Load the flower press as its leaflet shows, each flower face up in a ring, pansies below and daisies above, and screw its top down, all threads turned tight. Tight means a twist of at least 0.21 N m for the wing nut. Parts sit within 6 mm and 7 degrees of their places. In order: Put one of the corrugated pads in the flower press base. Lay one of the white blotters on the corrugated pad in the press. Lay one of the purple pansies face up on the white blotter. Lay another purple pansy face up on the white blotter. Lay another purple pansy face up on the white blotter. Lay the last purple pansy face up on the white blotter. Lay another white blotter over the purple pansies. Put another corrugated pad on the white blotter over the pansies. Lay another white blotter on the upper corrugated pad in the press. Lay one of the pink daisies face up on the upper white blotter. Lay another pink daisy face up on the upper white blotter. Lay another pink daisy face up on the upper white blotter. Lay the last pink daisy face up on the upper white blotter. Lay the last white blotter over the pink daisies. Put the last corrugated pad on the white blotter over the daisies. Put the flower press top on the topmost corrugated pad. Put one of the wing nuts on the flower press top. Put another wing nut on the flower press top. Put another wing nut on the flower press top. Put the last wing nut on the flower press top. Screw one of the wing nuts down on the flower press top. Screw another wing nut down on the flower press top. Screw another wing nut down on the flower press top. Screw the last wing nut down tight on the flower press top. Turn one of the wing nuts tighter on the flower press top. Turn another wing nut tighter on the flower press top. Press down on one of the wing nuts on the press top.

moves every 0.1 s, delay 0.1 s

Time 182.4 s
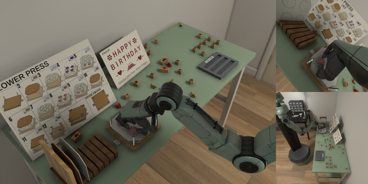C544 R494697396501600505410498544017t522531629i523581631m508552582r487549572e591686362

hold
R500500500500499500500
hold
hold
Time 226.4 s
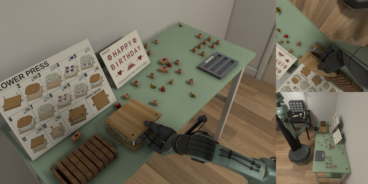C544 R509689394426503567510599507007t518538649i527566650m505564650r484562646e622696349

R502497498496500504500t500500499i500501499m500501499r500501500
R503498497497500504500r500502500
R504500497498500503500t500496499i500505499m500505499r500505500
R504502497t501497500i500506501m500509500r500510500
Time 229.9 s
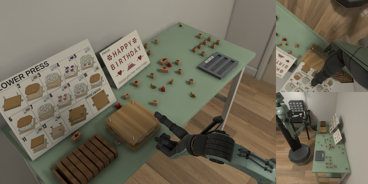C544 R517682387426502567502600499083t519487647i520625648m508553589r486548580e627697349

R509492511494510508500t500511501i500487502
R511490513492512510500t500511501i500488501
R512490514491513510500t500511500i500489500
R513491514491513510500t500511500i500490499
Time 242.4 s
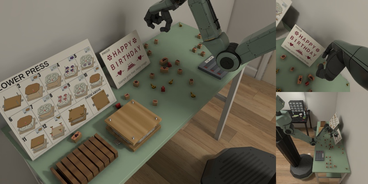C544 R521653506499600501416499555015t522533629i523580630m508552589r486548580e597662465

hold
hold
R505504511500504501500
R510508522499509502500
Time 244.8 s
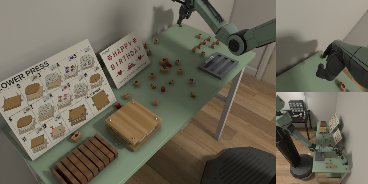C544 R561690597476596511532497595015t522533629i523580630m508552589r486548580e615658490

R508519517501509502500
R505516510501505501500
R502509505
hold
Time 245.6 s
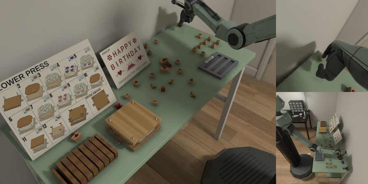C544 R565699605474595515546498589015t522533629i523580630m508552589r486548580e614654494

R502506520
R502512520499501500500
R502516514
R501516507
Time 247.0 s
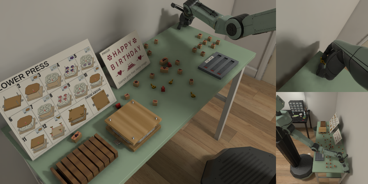C544 R566708613475596515546498589008t523537629i524576630m508552589r486548580e613646501

Ri500495500
Rt499502500i500495500
Rt500503500i501495500
Ri501495500
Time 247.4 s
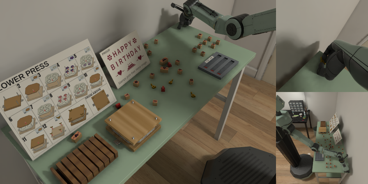C544 R566708613475596515546498589005t523538629i524571631m508552589r486548580e613646501

Rt500500499i500499499r500500499
Rt500503498i500497498m500500498r500500497
Rt501506497i501495496m500500496r500500496
Ri501494497
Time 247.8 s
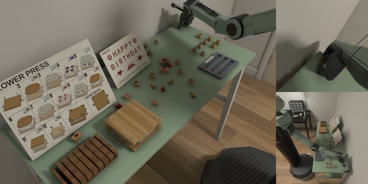C544 R566708613475596515546498589003t522539628i524569630m508553589r486549578e613646501

R500497500t501507497i501493497m500500496r500500496
R500494500t501507498m500500496
R500491500m500500496r500500497
R500489500i501493497m500500496r500501497
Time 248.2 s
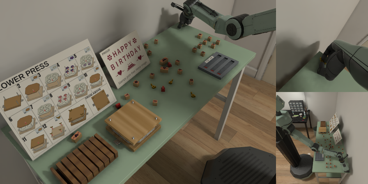C544 R566706613475596515546498589002t522540628i525568630m508553583r486549574e613646501

R499486500m500500496r500501497
R500485500
R500487500m500500497r500501497
R500492500
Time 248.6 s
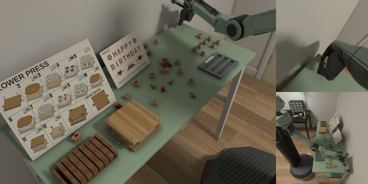C544 R566701613475596515546498589001t522540628i524568631m508553579r486550571e613647501

R500496500m500501497r500501497
hold
hold
hold
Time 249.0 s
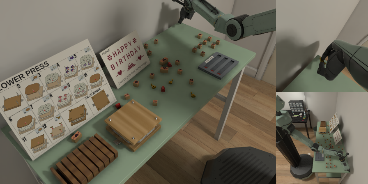C544 R566699613475596515546498589002t522540628i524568631m508554576r486551568e613647501

R493497487500499500500
R486494472500497499500
R481493460500496499500
R479493454500495499500
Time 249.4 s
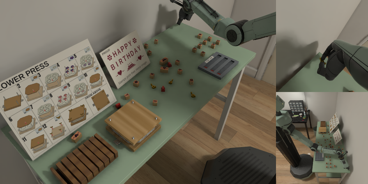C544 R561696603475596515543498590002t522540628i524568631m508554576r486551567e613654493

R478494450499495499500
R478495450499494499500
R479496450499494499500
R479497450499494499500
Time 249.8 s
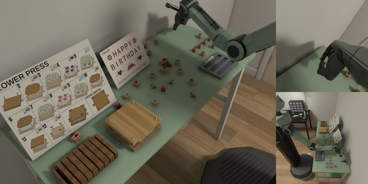C544 R552694581475596513536497593002t522540628i524568631m508554576r486551567e612664480

R479497449499494500500
R479497449499494500500
R480497449499494500500
R480498449499494499500
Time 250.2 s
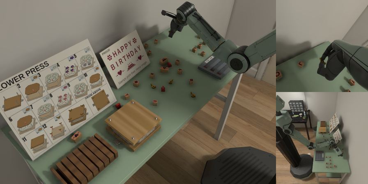C544 R543692559474596510527497596002t522540628i524568631m508554576r486551567e613670468

R480498449499494499500
R480497449499494500500
R480498449499493500500
R480498449499493500500
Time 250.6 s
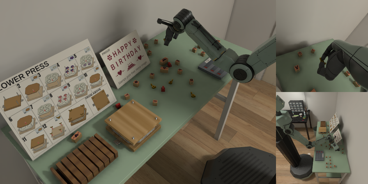C544 R535691539474596508520497598002t522540628i524568631m508554576r486551567e613673460

R480497449499494500500
R481498449499494500500
R481498449499493500500
R481497448499493500500
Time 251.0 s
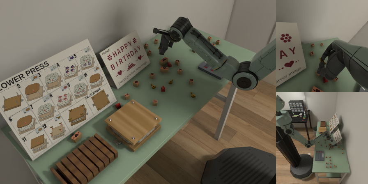C544 R527690517473596506511497599002t522540628i524568631m508554576r486551567e613675451

R481497449500493500500
R481497449500493500500
R481497449499493500500
R482497449499493501500
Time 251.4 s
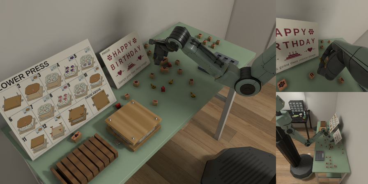C544 R518689491473596503499497600002t522540628i524568631m508554576r486551567e612676441

R482497449499493501500
R482497449499493500500
R482497449499493500500
R482497449499493501500
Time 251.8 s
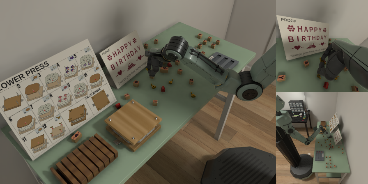C544 R511687471472596500490497599002t522540628i524568631m508554576r486551567e610676436

R482497450499493501500
R482496449500493501500
R483495449500492501500
R484496451500492500500
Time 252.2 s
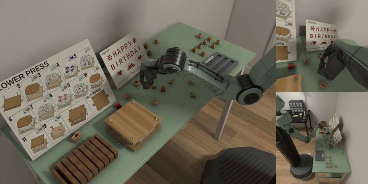C544 R502686446471596497478496598002t522540628i524568631m508554576r486551567e605674426

R485496457500491500500
R488496464500491501500
R493504479499493501500
R498512494
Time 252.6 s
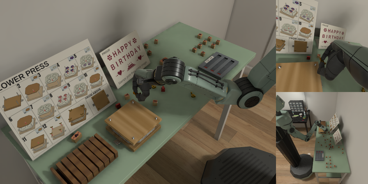C544 R497685431471596495468495595002t522540628i524568631m508554576r486551567e603672422

R500510501
hold
Rt503507497r500501500
R501500500
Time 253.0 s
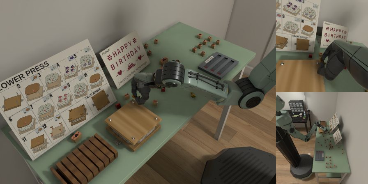C544 R497688430471595493466496594002t522540628i524568631m508554576r486551567e604673422

hold
hold
Rt501505498i501496497
Rt500503499i500497498
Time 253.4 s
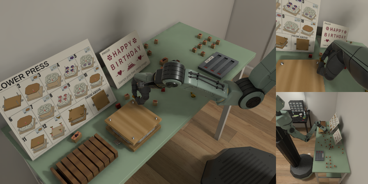C544 R497688430471595493466496594002t523540628i525568631m508554576r486552567e604673422

R499500500m500500502r500500501
R494502499501500499500r500499502
R490504499502500498500t501503499m500500502
R491505498
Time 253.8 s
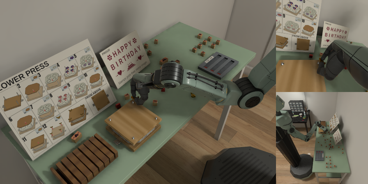C544 R495689430472596494466496594002t523540629i525568630m508554577r486551569e603672422

R495504499
R499503500500500500500
R500502500
R500502500
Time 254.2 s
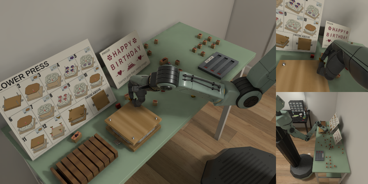C544 R493691430473596495466495594002t523539629i525568630m508554578r486551569e601671421

R499502500
hold
R500501499t501505498i501496498
Rt501506498i501495498m500500499r500501499
R501501499t501507498i501494498
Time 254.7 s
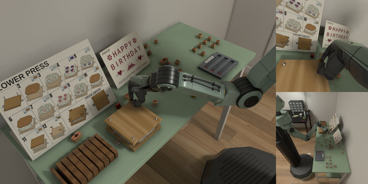C544 R493691430473596495466495594002t523540629i525568630m508554578r486551569e601671421

R501502500t501507497m500500498r500501498
Rt500508497i501493497
R500503501
R500503500
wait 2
R500504501
hold
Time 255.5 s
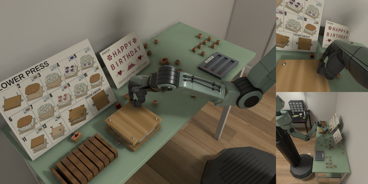C544 R493691430472596495466495594002t523540629i525568631m508554576r486552567e601671421

hold
R500504500
hold
R501505500
R501505501
hold
hold
R500505501
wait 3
R499501500500500500500
hold
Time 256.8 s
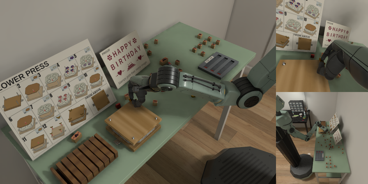C544 R493691430472596495466495594002t523540629i525568630m508554576r486552567e601671421

hold
hold
R500500500
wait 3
Rt500506497i501495497
Rt500502499i500498499
Rt500499500i500501500
hold
Rt500498500i500502500
Rt500498500
Rt500496500i499504500
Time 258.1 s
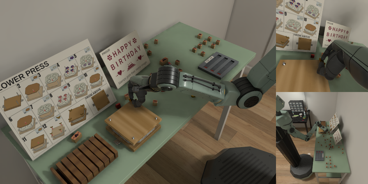C544 R493691430472596495466495594003t523539629i524569631m508554576r486552567e602671421

Rt500494501i499508500m500499506r500498505
Rt500493500i499510500m500499507r500497508
Rt499496500m500501508r500498509
Rt499499499m500500507r500499507
